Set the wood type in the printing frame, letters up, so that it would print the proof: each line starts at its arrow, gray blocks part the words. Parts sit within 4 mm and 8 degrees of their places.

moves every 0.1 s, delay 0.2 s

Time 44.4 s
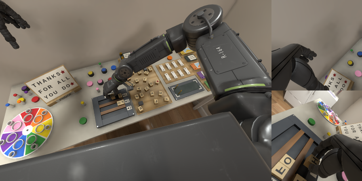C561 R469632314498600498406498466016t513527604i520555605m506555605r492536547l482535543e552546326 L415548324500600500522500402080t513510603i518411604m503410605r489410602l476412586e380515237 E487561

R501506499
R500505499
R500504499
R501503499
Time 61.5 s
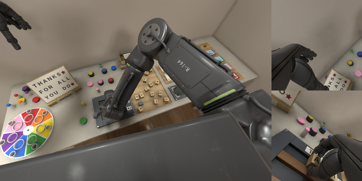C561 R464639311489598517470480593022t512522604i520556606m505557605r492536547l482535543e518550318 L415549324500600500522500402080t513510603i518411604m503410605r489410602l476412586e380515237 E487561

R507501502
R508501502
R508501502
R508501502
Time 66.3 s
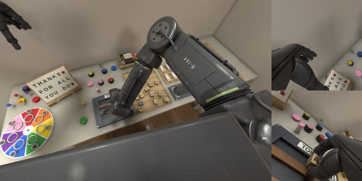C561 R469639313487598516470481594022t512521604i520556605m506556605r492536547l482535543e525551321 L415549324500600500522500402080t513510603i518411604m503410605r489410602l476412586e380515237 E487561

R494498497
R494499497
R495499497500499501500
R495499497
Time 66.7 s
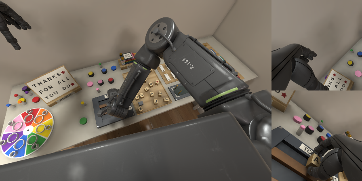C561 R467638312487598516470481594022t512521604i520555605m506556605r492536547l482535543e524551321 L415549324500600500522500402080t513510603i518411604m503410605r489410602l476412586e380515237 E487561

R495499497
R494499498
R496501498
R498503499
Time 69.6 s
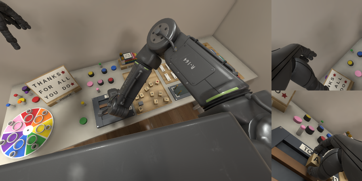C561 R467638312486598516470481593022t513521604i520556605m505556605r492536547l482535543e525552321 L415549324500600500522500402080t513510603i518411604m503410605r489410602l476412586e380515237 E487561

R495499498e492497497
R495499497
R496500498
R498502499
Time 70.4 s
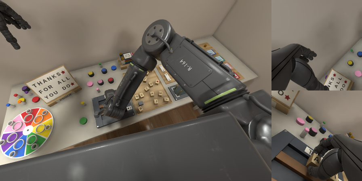C561 R464638311486598516470481594022t513522604i520556605m505556605r492536547l482535543e521552320 L415549324500600500522500402080t513510603i518411604m503410605r489410602l476412586e380515237 E487561

R507501502
R508501502500501500500
R509501502t500511498
R509501502
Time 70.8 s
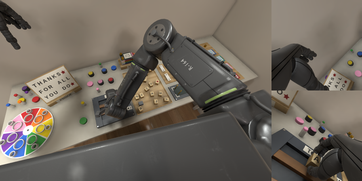C561 R465639312486598516470481594022t513522604i520556605m505556605r492536547l482535543e523552320 L415549324500600500522500402080t513510603i518411604m503410605r489410602l476412586e380515237 E487561

R508501502
R508501502
R508501502
R507501501
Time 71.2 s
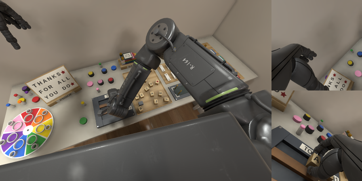C561 R468638313486598516471481594022t513522604i520556605m505556605r492536547l482535543e524552321 L415549324500600500522500402080t513510603i518411604m503410605r489410602l476412586e380515237 E487561

hold
hold
Rt499511497m500495499
R502499500
R502497500
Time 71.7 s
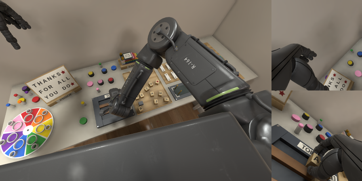C561 R469638313486598516471481594022t513522604i520556605m505557605r492536547l482535543e526552322 L415549324500600500522500402080t513510603i518411604m503410605r489410602l476412586e380515237 E487561

R500495502
R498494505e507503502
R495495511e513506504
R494497516e511506503
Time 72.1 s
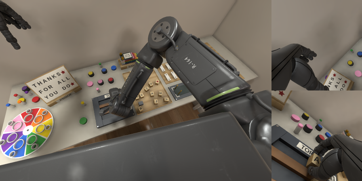C561 R469638314486598516471481594022t511522604i520556605m506557605r492536547l482535543e526551322 L415549324500600500522500402080t513510603i518411604m503410605r489410602l476412586e380515237 E487561

R494500515e506501502
R496502512
R497503507
R499503504
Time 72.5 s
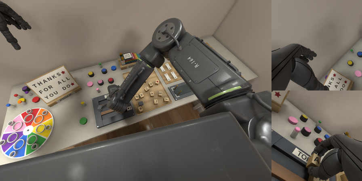C561 R467637318487598516471481594022t511522604i520556605m506557605r492536547l482535543e529553323 L415549324500600500522500402080t513510603i518411604m503410605r489410602l476412586e380515237 E487561

R500503501
R501502500t502511497
hold
hold
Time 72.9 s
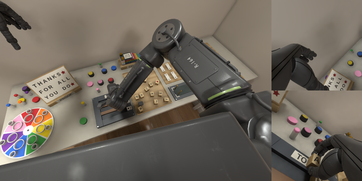C561 R466638321486598516471481594022t511522604i520556605m506557605r492536547l482535543e530554323 L415549324500600500522500402080t513510603i518411604m503410605r489410602l476412586e380515237 E487561

Rt502508498i499495499m500496499
Rt501503500i500498500m500499500
Rt500499500i500501500m500501500
Rt500499500i500501500m500501500
Rt500498500i500502500m500502500
Rt500498500i500502500m500503500
R501500499t500497500i500503500
Rt500498500i500503500m500502500r500500501l500500501
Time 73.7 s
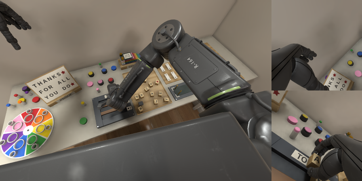C561 R466639321486598516471481594026t511520604i520558606m506559605r492536547l482535543e530554322 L415549324500600500522500402080t513510603i518411604m503410605r489410602l476412586e380515237 E487561

Rt501499500r500499505l501498502
Rr500499504l500498504
Rl500499503
Rr500498503l500499502
Rr500498503l500501503
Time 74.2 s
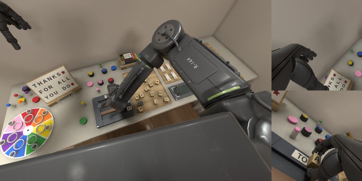C561 R466639321486598516471481594031t512518604i520561606m506561605r492535550l482533545e529554322 L415549324500600500522500402080t513510603i518411604m503410605r489410602l476412586e380515237 E487561

R501498500499499499500
R501497500497498497500r500500502l500500502
R501495500494497494500l500500501
R501494500492497493500r500501502l501499501e505490502
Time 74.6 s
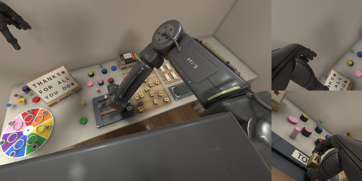C561 R466639321487598515471481594031t512518604i520561606m506561606r492533554l482534548e530554322 L415549324500600500522500402080t513510603i518411604m503410605r489410602l476412586e380515237 E487561

R501494500491497492500r500501501e509494503
R501494500492497493500e507497502
R501495500494498495500e504497501
R500496500496498497500e503496501
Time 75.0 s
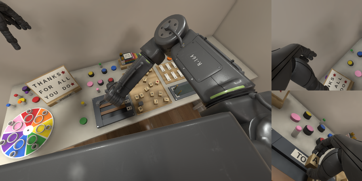C561 R466637320494600506466492594031t512518604i520561606m506561606r492533555l482533550e531551323 L415549324500600500522500402080t513510603i518411604m503410605r489410602l476412586e380515237 E487561

R501498500498499498500
hold
hold
hold
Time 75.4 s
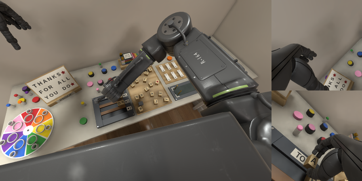C561 R466636321500600500464500593031t512518604i520561606m506561606r492534555l483533550e533550324 L415549324500600500522500402080t513510603i518411604m503410605r489410602l476412586e380515237 E487561

R501500499t501504501i500494500m500494500
R501501499
Ri500494500
R501499499t500501499i499498499m500499499
R501495499t500506498i499497499m499498499r500500499
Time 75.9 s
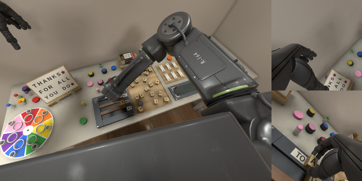C561 R466636321500600500464500593024t513520605i520557606m506557606r492534555l483533550e532550324 L415549324500600500522500402080t513510603i518411604m503410605r489410602l476412586e380515237 E487561

R501491499t501511497i499496498m499496498r500500497l500500498
R501485499t501513497i499495499m499495498
R501481499m500495498
R502481497i500494499r500500498l501500498
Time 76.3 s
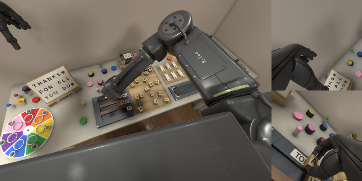C561 R466634320500600500464500593022t513521604i520556605m505556605r492534554l482533549e533549324 L415549324500600500522500402080t513510603i518411604m503410605r489410602l476412586e380515237 E487561

R504485493500501500500r500500498
R505493488r500500498l500500498
R506501485500502500500e496502499
R506508485r500500498l500500498e493507498
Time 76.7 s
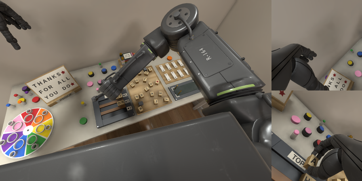C561 R467628319500600500464500593022t513522604i520556605m505556605r492534551l483533547e534545324 L415549324500600500522500402080t513510603i518411604m503410605r489410602l476412586e380515237 E487561

R505511487e492507498
R503510491500501500500e495508499
R502507495i499494498r500501498l500501499
R502504497
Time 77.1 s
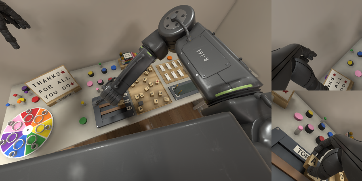C561 R468631314500600500466500594022t513522604i520556605m505556605r492533549l482533545e533546324 L415548324500600500522500402080t513510603i518411604m503410605r489410602l476412586e380515237 E487561

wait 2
Rr499501499l500501499
hold
R501500500
R500502500
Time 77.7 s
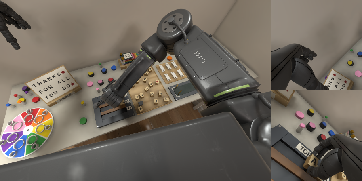C561 R469632313500600500466500594022t513522604i520556605m505556605r492535547l482535543e532548323 L415549324500600500522500402080t513510603i518411604m503410605r489410602l476412586e380515237 E487561

R500504500500501500500
R501505500
R502506500
R503506500
R503506500
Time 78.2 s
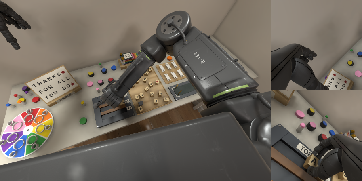C561 R468634314500600500467500594022t513522604i520556605m505556605r491535547l482535543e531549323 L415549324500600500522500402080t513510603i518411604m503410605r489410602l476412586e380515237 E487561

R502505500
R501505500
R502505500
R503506500
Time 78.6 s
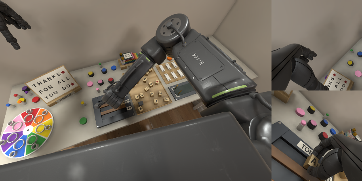C561 R469636314500600500467500594022t513522604i520556605m505556605r491535547l482535543e532551323 L415549324500600500522500402080t513510603i518411604m503410605r489410602l476412586e380515237 E487561

R503505500
R502504499
hold
hold
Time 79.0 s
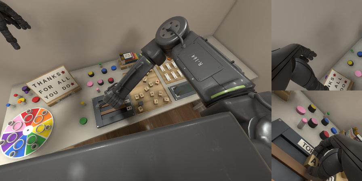C561 R469638314500600500467500594022t513522604i520556605m505556605r491535547l482535543e532552323 L415549324500600500522500402080t513510603i518411604m503410605r489410602l476412586e380515237 E487561

hold
Rt500508498i499496499m500497499r500501500
R501500499t500502500i500499500m500499500r500501500
Rt500499500i500501500m500501500r500499500
R501499500t500499500i500501500m500501500r500499500
R501494500t500498500i500502500m500502500
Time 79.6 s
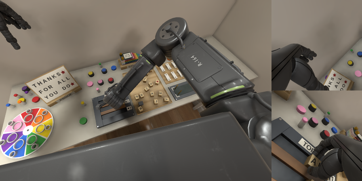C561 R469639314500600500467500594022t512521604i520556605m505556605r491536547l482535543e532553323 L415549324500600500522500402080t513510603i518411604m503410605r489410602l476412586e380515237 E487561

R501488500t500498500i500503500m500503500e501489501
R502480500t500497500e502484501
R504474503500499500500t500498500i500503500m500503500r500500502l500499502e507479502 Le500499500
R508473512500498500500r500499503l501498503e517476504
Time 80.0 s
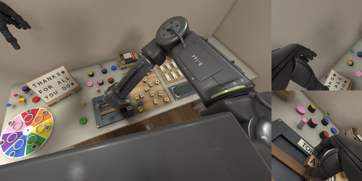C561 R469637314500600500467500594027t512519604i520558605m505558605r492535547l482535543e532551323 L415549324500600500522500402080t513510603i518411604m503410605r489410602l476412586e380515237 E487561

R514477523500496500500r500501505l500499504e527477505
R523485538500494500500r500499505e543488506
R530493550500492500500l500500501e554497505
R536498561500491501500r500499503l500500501e556498502
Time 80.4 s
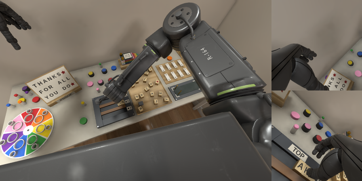C561 R472629318500600500465500594031t512517604i520561605m506561605r492534550l482533546e537544325 L415549324500600500522500402080t513510603i518411604m503410605r489410602l476412586e380515237 E487561

R538501565500491501500l500500501e555499499
R537505564500491500500e548506497
R535511559501491500500r500500501l500500501e542517495 Le500501502
R530516549501492500500l501499502e528520496
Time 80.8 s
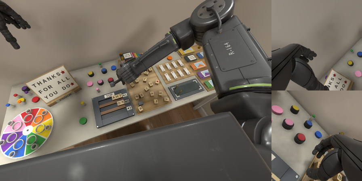C561 R483627339500600500455500589032t512517604i520561605m506561605r492533554l482534547e557542325 L415549324500600500522500402080t513510603i518411604m503410605r489410602l476412586e380515237 E487561

R523518538501494500500e516515498
R514514523
R507511511
R503506503
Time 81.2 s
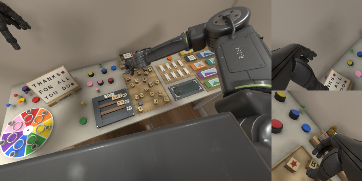C561 R493632358500600500446500584032t512517604i520561605m506561605r492533555l482533549e568547324 L415549324500600500522500402080t513510603i518411604m503410605r489410602l476412586e380516237 E487561

hold
R501500499
hold
hold
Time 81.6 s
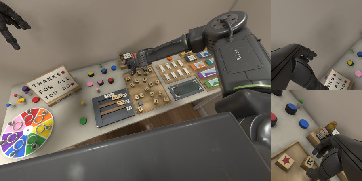C561 R495635361500600500445500584032t512517604i520561605m506561605r492533555l482533550e569549324 L415549324500600500522500402080t513510603i518411604m503410605r489410602l476412586e380516237 E487561

hold
hold
R500499499
hold
hold
R500500499
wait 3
R500501500
R499503501
R499505501
